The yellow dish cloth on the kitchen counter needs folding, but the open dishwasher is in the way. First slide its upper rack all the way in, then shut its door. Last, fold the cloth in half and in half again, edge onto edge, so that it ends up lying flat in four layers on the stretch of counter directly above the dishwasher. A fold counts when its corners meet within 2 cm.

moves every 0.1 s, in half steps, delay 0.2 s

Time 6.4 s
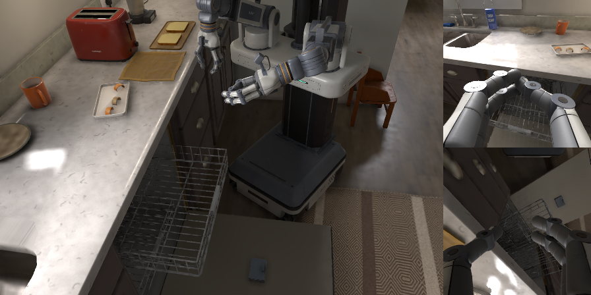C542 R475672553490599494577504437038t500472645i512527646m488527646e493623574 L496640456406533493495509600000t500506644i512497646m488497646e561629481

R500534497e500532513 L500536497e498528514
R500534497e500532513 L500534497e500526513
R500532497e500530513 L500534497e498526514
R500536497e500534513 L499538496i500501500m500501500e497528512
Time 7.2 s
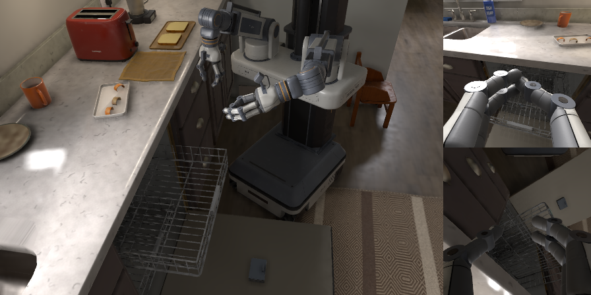C542 R475686553490599494577504437038t500472645i512527646m488527646e493637574 L496655456406533493495509600000t500506644i512498646m488498646e561643482

R500538497e500538513 L500542497e500532513
R500544497e501542512 L500546497e498536514
R500548497e500544513 L500548497e498538514
R500542497e500538513 L500542497e498534514
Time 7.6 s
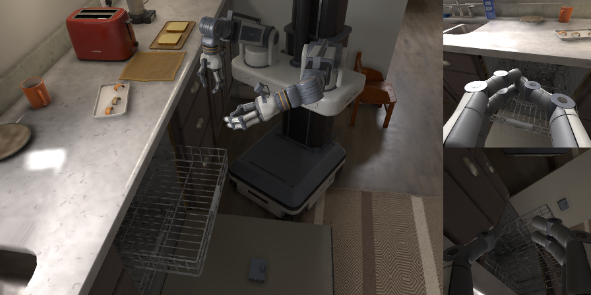C542 R475695553490599494577504437038t500472645i512527646m488527646e493646574 L496663456406533492495509600000t500506644i512498646m488498646e561652482

R500538497e499536511 L500538497e498530514
R500538497e501536512 L500540497e498530514
R500540497e499538511 L500542497e498534514
R500544497e500540513 L500544497e499536511
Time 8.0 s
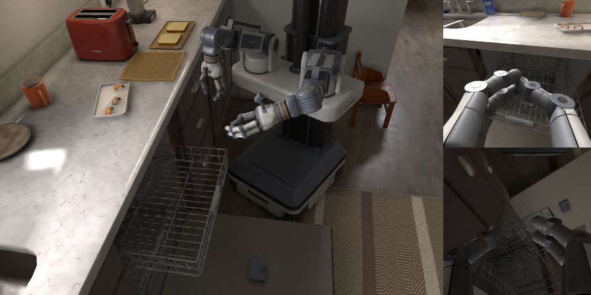C542 R475703553490599494577504437038t500472645i512527646m488527646e493655574 L496672456406533492495509600000t500506644i512498646m488498646e561660482

R500538497e500536513 L500540497e499530511
R500534497e499532511 L500536497e497528512
R500534497e499532511 L500536497e497528512
R500536497e499534511 L500536497e497528512
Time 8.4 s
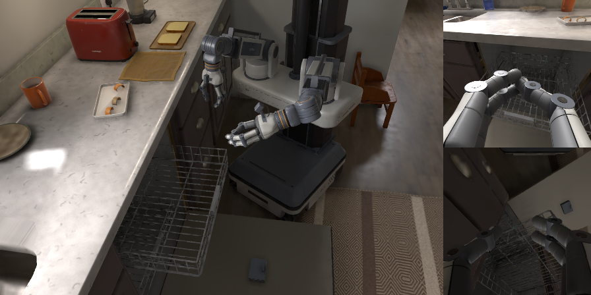C542 R475711553490599494577504437038t500472645i512527646m488527646e493663574 L496680456406533492495509600000t500506644i512498646m488498646e561669482

R499540498e499538511 L500542497e499532511
R499536498e501534512 L500536497e499528511
R500538497e500536510 L500538497e499530511
R500538497e500536510 L500540497e499530511
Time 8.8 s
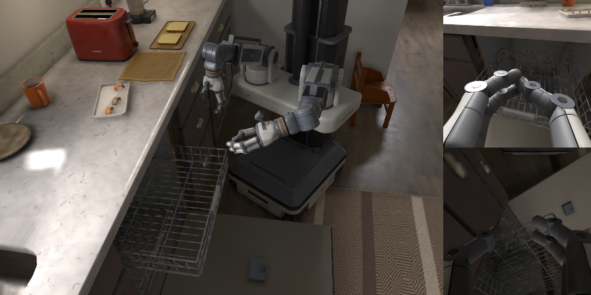C542 R474719553490599494577504437038t500472645i512527646m488527646e492670574 L496687456406533493495509600000t500506644i512498646m488498646e561676482

R500534497e500532510 L500536497e499528511
R500536497e500534510 L500536497e499528511
R500538497e500536510 L500540497e499530511
R500538497e501534512 L500540497e499530511
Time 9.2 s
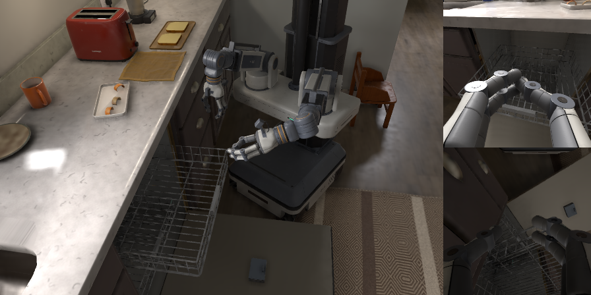C542 R475726553490599494577504437038t500472645i512527646m488527646e493678574 L496695456406533493495509600000t500506644i512498646m488498646e561684482

R499534498e500532510 L499536498e497528512
R499530498e500530510 L499530498e497524510
R500524497e500524510 L500524497e497518510
R502516499 L500518497
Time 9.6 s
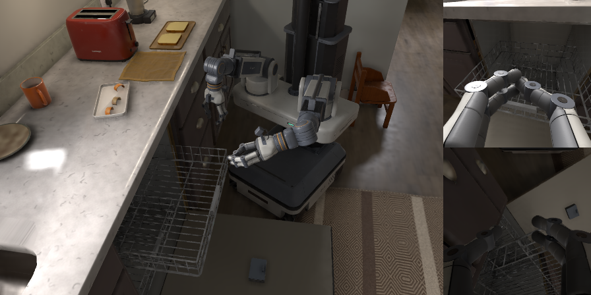C542 R474733553490599494577504437038t500472645i512527646m488527646e492685574 L496702456406533492495509600000t500506644i512498646m488498646e561691482

R502510499 L500512497
hold
hold
hold
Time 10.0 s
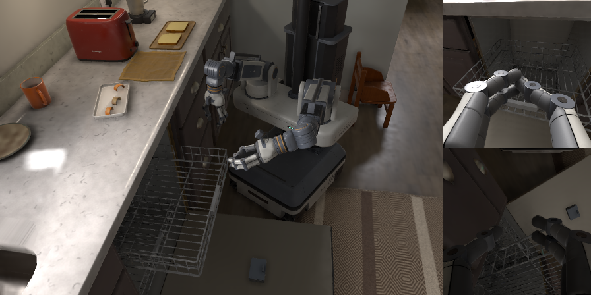C542 R475735553490599494577504437038t500472645i512527646m488527646e493687574 L496704456406533493495509600000t500506644i512498646m488498646e561693482

hold
R499508498e500506510 L500510497e499500511
R499518498e500514510 L500518497e499510511
R500528497e500526510 L500530497e499520511
R500538497e500536510 L500540497e499530511
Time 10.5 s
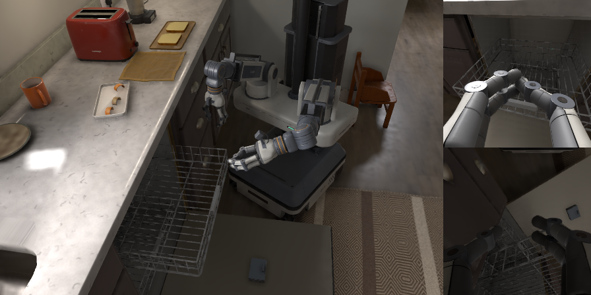C542 R474737553490599494577504437038t500472645i512527646m488527646e492689574 L496706456406533493495509600000t500506644i512498646m488498646e561695482

R500548497e500544510 L500550497e499540511
R500552497e501548512 L499552498e499542511
R500554497e501550512 L500554497e499544511
R499548498e501546512 L500550497e500540510
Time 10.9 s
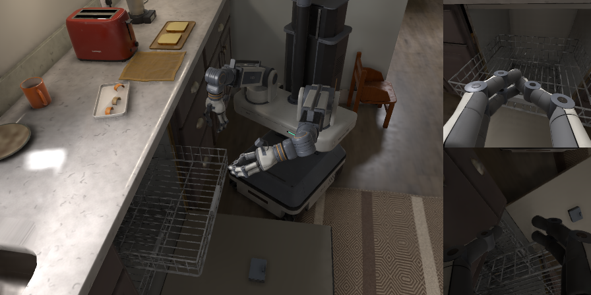C542 R475747553490599494577504437038t500472645i512527646m488527646e492698574 L496715456406533493495508600000t500506644i512498646m488498646e561704482

R500546500e500544510 L500548497e500538510
R502540499e500538510 L499540498e499532511
R500544497e500540510 L499544498e499534511
R500544497e499540508 L500544497e499536511
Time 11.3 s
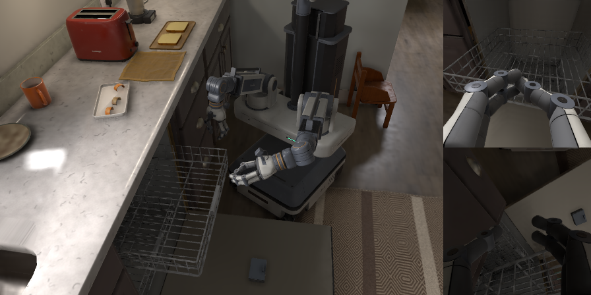C542 R475756553490599494577504437038t500472645i512527646m488527646e493708574 L496725456406533493495509600000t500506644i512498646m488498646e561714482

R499540498e500538510 L500542497e499532508
R499540498e500538510 L502542499e500532510
R500542497e500540510 L502544499e500534510
R502546499e502542509 L500546497e500538510
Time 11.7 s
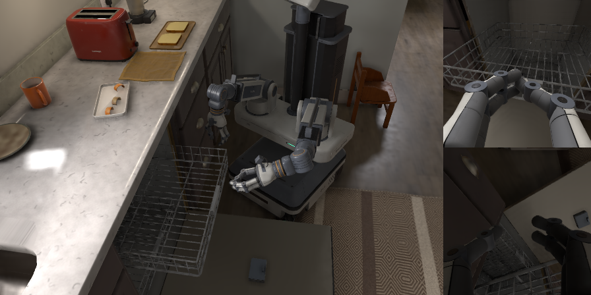C542 R474765553490599494577504437038t500472645i512527646m488527646e492717574 L496734456406533493495509600000t500506644i512498646m488498646e561723482

R502546499e502544509 L500548497e499538508
R499546498e500542510 L499546498e499536508
R499540498e499538508 L499540498e499532508
R500542497e501540507 L500544497e499534508
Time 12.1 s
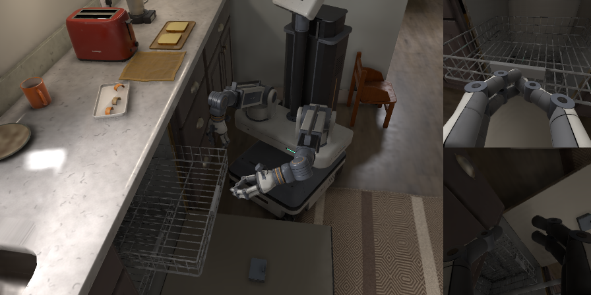C542 R475775553490599494577504437038t500472645i512527646m488527646e493726574 L496743456406533492495509600000t500506644i512498646m488498646e561732482

R500542497e501540507 L500544497e499534508
R500536497e501534507 L500538497e499528508
R500524500e499524508 L499526498e499518508
R500512500
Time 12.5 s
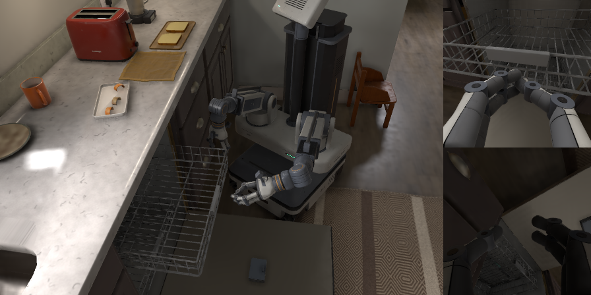C542 R475783553490599494577504437038t500472645i512527646m488527646e492734574 L496752456406533492495509600000t500506644i512498646m488498646e561740482

L502506499
L502504499
hold
hold
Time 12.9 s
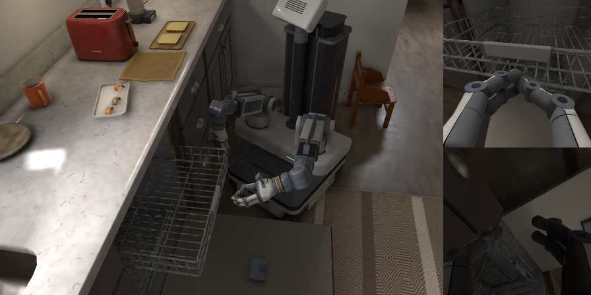C542 R474784553490599494577504437038t500472645i512527646m488527646e492736574 L496753456406533492495509600000t500506644i512498646m488498646e561742482

L488504501
L477504506
L462502510
L450502511499502498500
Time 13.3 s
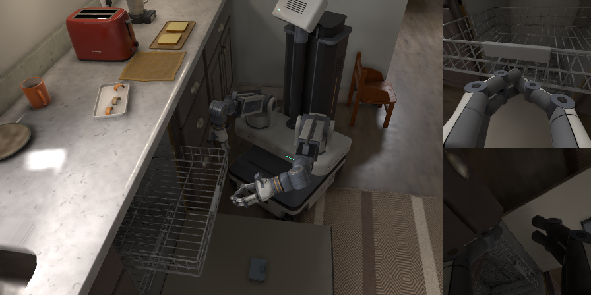C542 R474784553490599494577504437038t500472645i512527646m488527646e492736574 L493753457406533493495509600000t500506644i512498646m488498646e559742483

L441502513
L436502512500500500500
L425504515
L409504520
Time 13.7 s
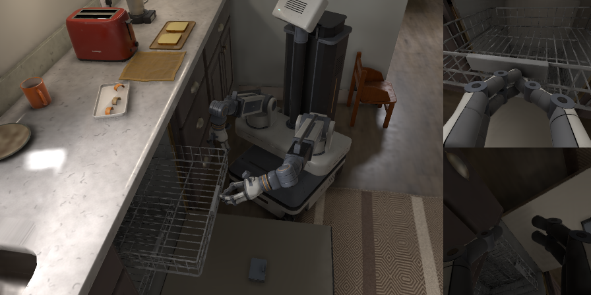C542 R475784553490599494577504437038t500472645i512527646m488527646e492736574 L482753459406533493496509599000t500506644i512498646m488498646e549741484

L400502522i500501500
R500504497 L393504522
L389504523
L387504525
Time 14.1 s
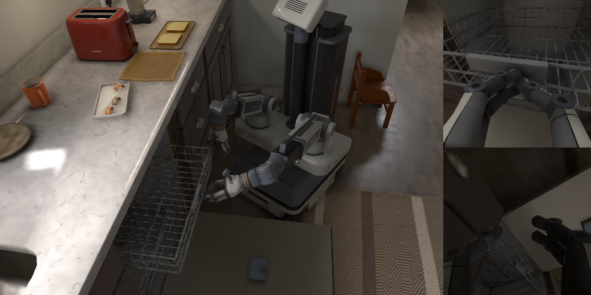C542 R475784553490599494577504437038t500472645i512527646m488527646e492736574 L462753463406533493496509599000t500506644i512497646m488498646e532741487

L387502525
L389502523
L389504523
L390504525
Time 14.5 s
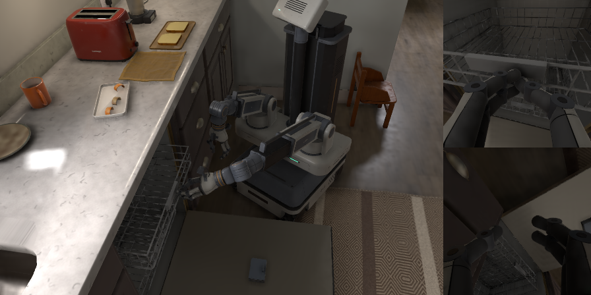C542 R475784553490599494577504437038t500472645i512527646m488527646e492736574 L438753468406533493496509599000t500506644i512497646m488498646e511740490

L399504523
L414502519
L433502515
L449502512
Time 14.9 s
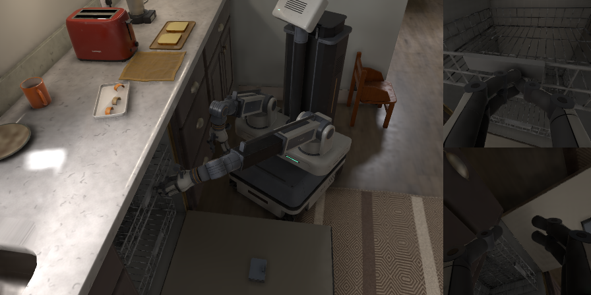C542 R475784553490599494577504437038t500472645i512527646m488527646e493736574 L417753473406533493496509599000t500506644i512497646m488498646e493740492

L462504507
L471504505
L473504508
L473504511
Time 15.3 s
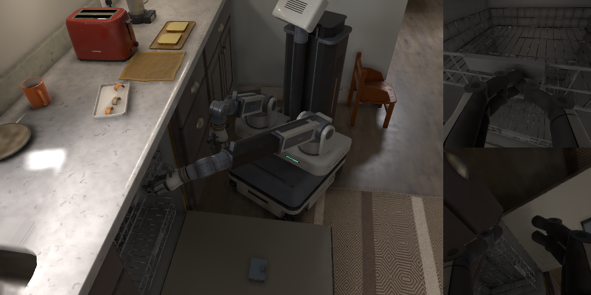C542 R475784553490599494577504437038t500472645i512527646m488527646e493736574 L411753473406533492495509599000t500506644i512499644m488498646e486740493

Lt500494498i500503501m500505498
L475502510t500484491i500511496m500513493
L473502511t500475484i500518491m500520488
Lt500475483i500519491m500520488
L480502513t500477485i500518492
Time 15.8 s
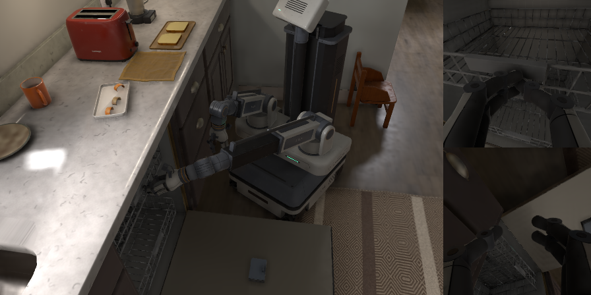C542 R475784553490599494577504437038t500472645i512527646m488527646e492736574 L410753473406533492495509599000t500504643i512500643m488499645e486740493

L497504510m500518489
L521508504
L558512490
L596514473
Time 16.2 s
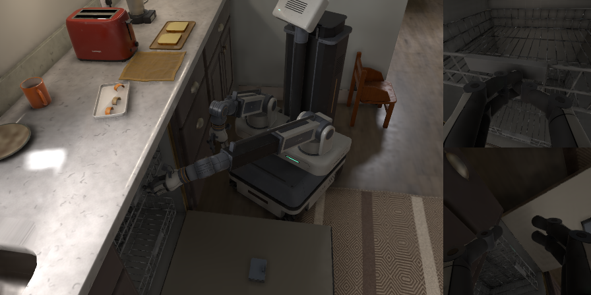C542 R474784553490599494577504437038t500472645i512527646m488527646e492736574 L411753474406533493495509599000t500501642i512500643m488500645e487740494

L618516469t500481488i500515492m500516491
L623520470t500487492i500510495m500511494
L623524472t500493496i500505498m500506497
R498502501 L617532475500502497500t500499498i500501500m500501499
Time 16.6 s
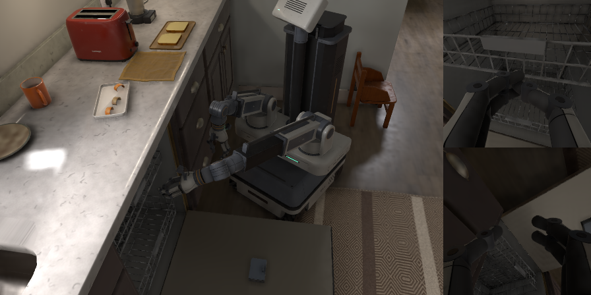C542 R475784553490599494577504437038t500472645i512527646m488527646e493736574 L431756470406533493495509599000t500501642i512501644m488500645e509743490

L611546477502504493500t500504501i500496502m500497501
L608556476501504492500i500496502m500497501
L607562478500504490500t500502500
L605568479501504489500t500502500i500496501
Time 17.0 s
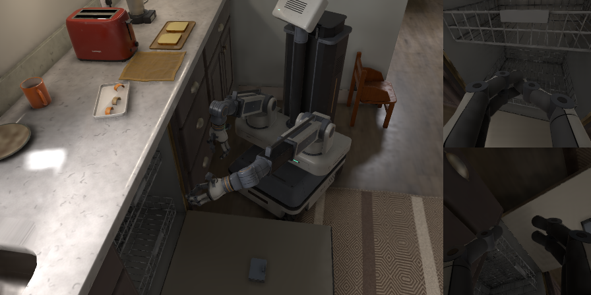C542 R475784553490599494577504437038t500472645i512527646m488527646e492736574 L457763465407536494497509600000t500505643i512500645m488498645e530750487

L605570479501504489500
R500500497 L605570479501504489500
L604568477501504489500
L602568478501504489500
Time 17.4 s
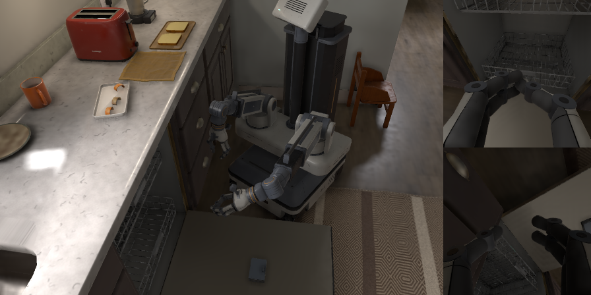C542 R475784553490599494577504437038t500472645i512527646m488527646e492736574 L480778461409542497501509600000t500506643i512497645m488498646e548758484

L604568480501504489500
L605570479501504489500
L605570479501504489500t500490495i500508496m500508496
L605568479500504487500t500480488i500517491m500516491
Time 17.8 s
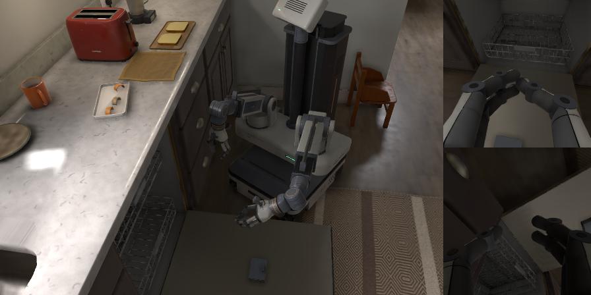C542 R475784553490599494577504437038t500472645i512527646m488527646e492736574 L503792457413549500504508600000t500507643i512496646m488497646e565767480

L605568479500504487500t500478486i500519490m500518490
L602568478501504489500t500486492i500512494m500512494
L602570478501506489500t500493496i500506497m500506497
L605570479501506489500t500499500i500501500m500501500
